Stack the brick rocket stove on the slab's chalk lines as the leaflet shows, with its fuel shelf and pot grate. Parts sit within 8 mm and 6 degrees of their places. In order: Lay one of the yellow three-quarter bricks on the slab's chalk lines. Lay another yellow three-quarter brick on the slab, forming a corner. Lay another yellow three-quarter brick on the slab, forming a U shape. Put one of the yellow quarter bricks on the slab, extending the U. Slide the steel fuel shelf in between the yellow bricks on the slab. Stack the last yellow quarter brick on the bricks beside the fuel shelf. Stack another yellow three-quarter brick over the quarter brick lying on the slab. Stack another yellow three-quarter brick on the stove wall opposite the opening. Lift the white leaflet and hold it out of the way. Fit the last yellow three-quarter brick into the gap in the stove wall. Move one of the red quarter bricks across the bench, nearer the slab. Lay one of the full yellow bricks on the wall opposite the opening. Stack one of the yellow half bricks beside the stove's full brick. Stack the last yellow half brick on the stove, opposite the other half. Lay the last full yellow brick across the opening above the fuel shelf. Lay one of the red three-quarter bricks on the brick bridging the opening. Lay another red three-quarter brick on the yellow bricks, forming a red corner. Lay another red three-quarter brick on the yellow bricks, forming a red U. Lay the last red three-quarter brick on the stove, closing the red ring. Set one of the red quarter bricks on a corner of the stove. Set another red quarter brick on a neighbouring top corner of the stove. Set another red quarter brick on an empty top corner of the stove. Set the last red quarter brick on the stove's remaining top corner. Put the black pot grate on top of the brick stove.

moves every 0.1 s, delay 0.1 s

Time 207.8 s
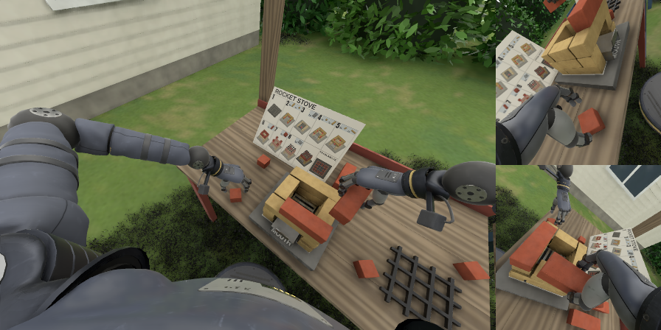C554 R574608302501600500430501571042t515518624i524575625m507575626r490543556l478542551e639552222 L488647330500600500400500491066t515493624i524413626m506412626r490460566l479461560e398556314

R493500501t503536488
R498499500
R500498499500500501500 L500499499500501500500
hold
R500498500t503537488i498481496m498479493 L500500500
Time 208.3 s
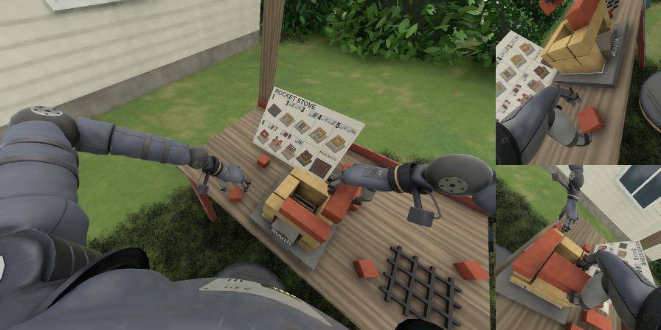C554 R569608303501600501424500565042t515519624i524575625m507575626r490543556l478542551e639553228 L487647330500600500400500492066t515493624i524413626m506412626r490460566l479461560e398556314

R500499500
R500503500
R500508500500501500500
R500513500
R500516500
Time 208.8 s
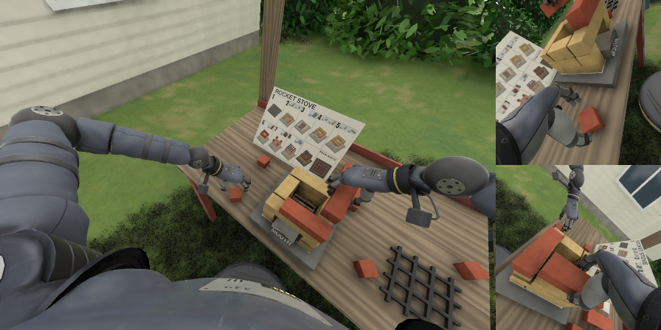C554 R569610303500600501424500565042t515518624i524575626m506575626r490543556l478542551e639553228 L487647330500600500400500492066t515493624i524413626m506412626r490460566l479461560e399556314

R500517500t503536488i498482495m500480493
R500516499
R499512499
R499509499t502528492i499487497m500485495
R499505500t500510499i500495500m500495499
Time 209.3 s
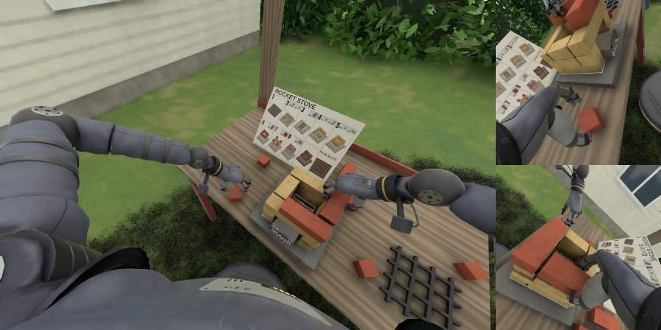C554 R570619303500600500424500565042t515518624i523575625m506575626r490543556l478542551e639556229 L487647330500600500400500492066t515493624i524413626m506412626r490460566l479461560e399556314

R500501500t500499500i500501500m500501500
Rt500498500i500502500m500502500
Rt500498500i500503500m500503500
Rt500497500i500504500m500504500
Rt500490500i500510500m500510500r500498504l500498504
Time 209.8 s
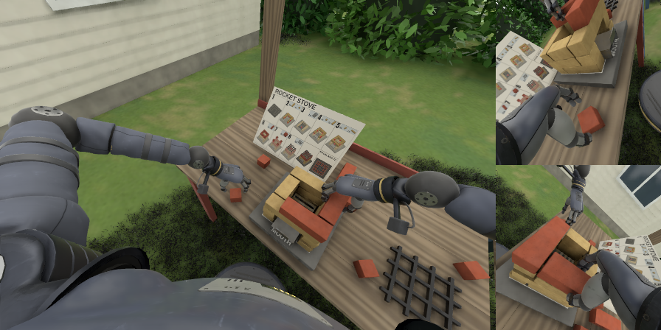C553 R570621303500600501424500565047t515515625i523578625m506578626r490543556l478542551e639556229 L488647330500600500400500492066t515493624i524413626m506412626r490460566l479461560e399556314

Rt500492500i500507500m500507500r500499504l500499503
Rt500495500i500503500m500504500r500498507l501498506
Rt500500499l501500503
R500497500t500501500r500500504l500500503
R500491500t500501500r500500502l500500502
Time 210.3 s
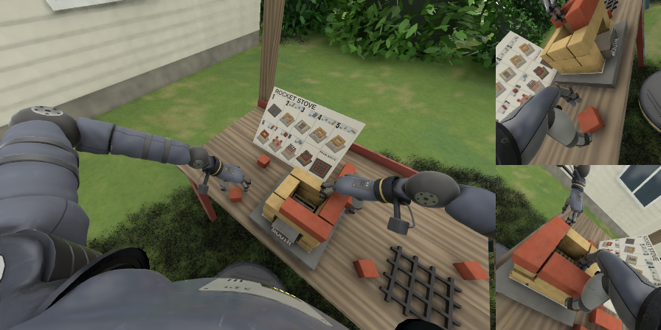C553 R570621303500600501424500565063t515508625i523585626m506585626r490541562l478540556e639556229 L488647330500600500400500492066t515493624i524413626m506412626r490460566l479461560e399556315

R502484501r500500502
R507477503
R516473509t500503500i500499500m500498499r500500502l501499502
R527473515t501511500i500495500m500494499r500500499l501500500
R536481520500501500500t500504500i500499500m500498500r500500501l501500501
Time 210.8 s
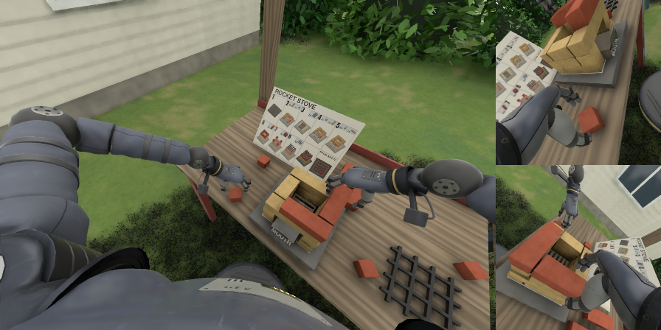C553 R573611305501600501424500565061t515509624i523584626m506585626r490540565l478539558e639554227 L488647330500600500400500492066t515493624i524413626m506412626r490460566l479461560e399556315

R542495523t500499500
R544511524499501500500m500502500e500499507
R542525524
R538536522500501499500
R534546519
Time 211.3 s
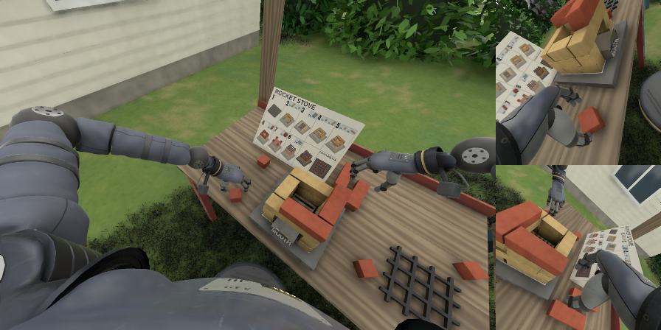C553 R595612318500600500425500566057t515511625i523583626m506583625r490541566l479539559e639554229 L488648330500600500400500492066t515493624i524413626m506412626r490460566l479461560e399556315

R532549517
R530550516501501500500
R527546515
R523539512
R517529509e495510516
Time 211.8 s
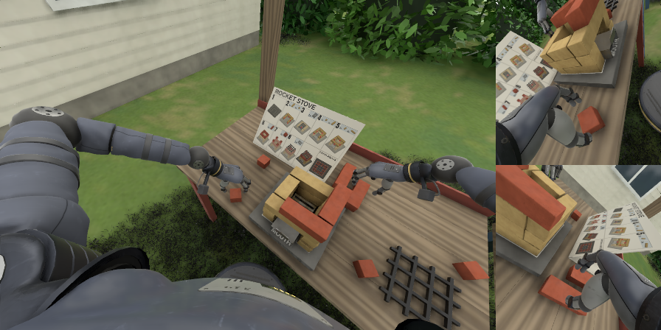C553 R613638327500600500426500567057t515511625i523583626m506583625r490541566l479539559e636563239 L487648330500600500400500492066t515493624i524413626m506412626r490460566l479461560e399556315

R511519506e496506511
R506509503
R501504500
hold
hold
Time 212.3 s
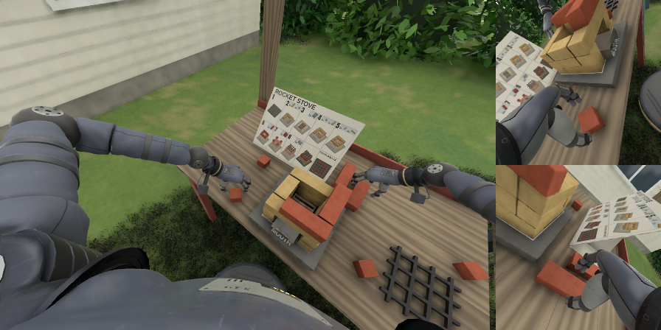C554 R618648330500600500426500567057t515511625i523583626m506583625r490541566l479539559e634567245 L487648330500600500400500492066t515493624i524413626m506412626r490460566l479461560e399556315

hold
R501505500
R502511500
R501515500
R500517500t500504500i500496500m500496500
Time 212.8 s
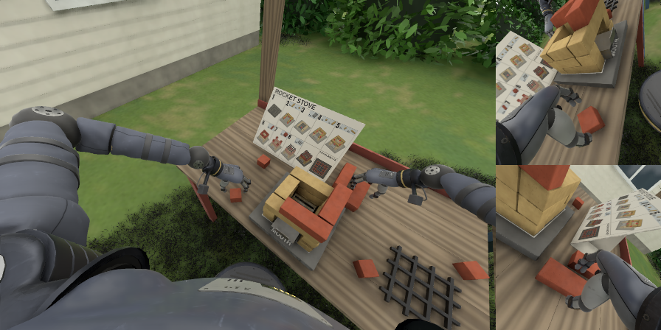C553 R619651330501600500426500567057t515511625i523583626m506583625r490541566l479539559e634568245 L488648330500600500400500492066t515493624i524413626m506412626r490460566l479461560e399556315

R499516500t500512500i500488500m500488500
R500513500t500512500m500488500
R500508499t500503500i500500499m499500500
R501505498t501510498i500497499m500497499r500500499l500500499
Rt503528492i499489497m500490496r500500497l500500497
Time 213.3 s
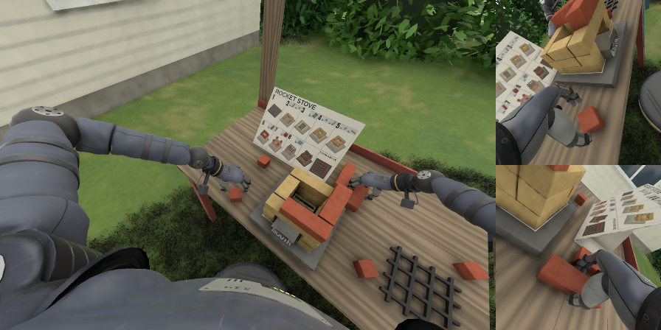C553 R619657330501600501426500568046t515517625i524577625m506577626r490541566l479539559e633572247 L488648330500600500400500492066t515493624i524413626m506412626r490460566l479461560e399556315

Rt504541485i498478495m500480493
Rm499480493r500500497
Rt504542484i498475494m499476492r500500497l501501498
Rl501501498
Rr500500497l501501498
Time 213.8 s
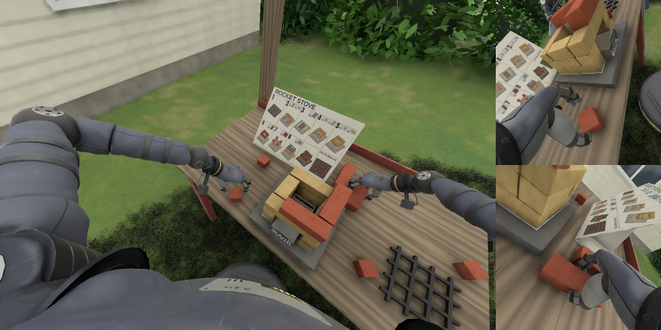C553 R619658330501600500426500568042t515520624i524577625m506577625r490540562l479540556e633572247 L488648330500600500400500492066t515493624i524413626m506412626r490460566l479461560e399556315

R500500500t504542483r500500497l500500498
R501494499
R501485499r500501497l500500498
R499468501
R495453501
